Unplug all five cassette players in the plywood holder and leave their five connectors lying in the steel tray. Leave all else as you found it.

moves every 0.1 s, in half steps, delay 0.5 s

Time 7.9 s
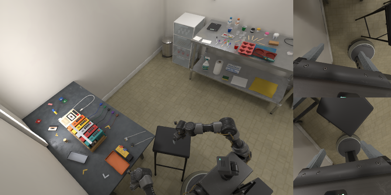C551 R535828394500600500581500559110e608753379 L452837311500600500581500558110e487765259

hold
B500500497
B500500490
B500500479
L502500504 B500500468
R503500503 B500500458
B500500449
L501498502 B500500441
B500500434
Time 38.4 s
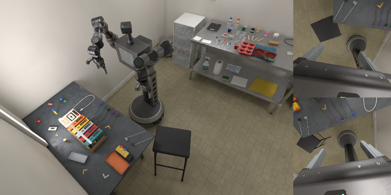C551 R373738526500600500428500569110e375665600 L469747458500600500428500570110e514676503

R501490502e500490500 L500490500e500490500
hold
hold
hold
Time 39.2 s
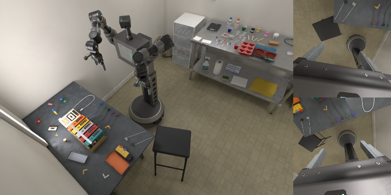C551 R373728526500600500428500569110e374653600 L469737458500600500428500570110e515665502

L496504491 B545502537
B554502543
B561502547
R500500496 B565503551
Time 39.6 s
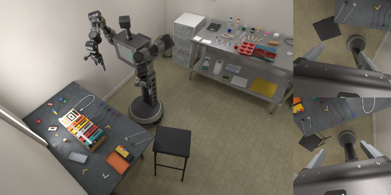C551 R373727523500600500426500568110e373653597 L470737458500600500427500568110e514665502

B568503556
B569504556
B569504556
B567504554
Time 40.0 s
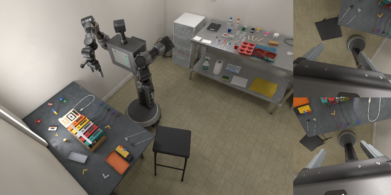C551 R370728500500600500419500559110e363653576 L474737446500600500420500560110e514665496

B563503549
B556502543
B550502538
B540501532
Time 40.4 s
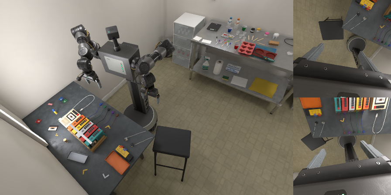C551 R372728467500600500411500545110e353653543 L483737431500600500411500546110e514665487

B530501524
B519501516
R500498509 L498496505
L499496507 B501501497
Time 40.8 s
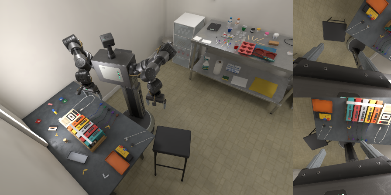C551 R377728438500600501405500532110e347653509 L492738417500600500406500533110e515665478

B499500488
B499500480
R495500498 L497500497 B500500471
R495502493 L495502493 B500500463
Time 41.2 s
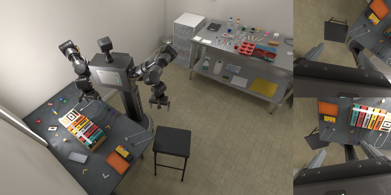C551 R381728425500600501404500526110e347653492 L497738412500600500404500527110e516665474

B500500454
L496498500 B500500448
L497496503 B500500441
R498498505 B500500434
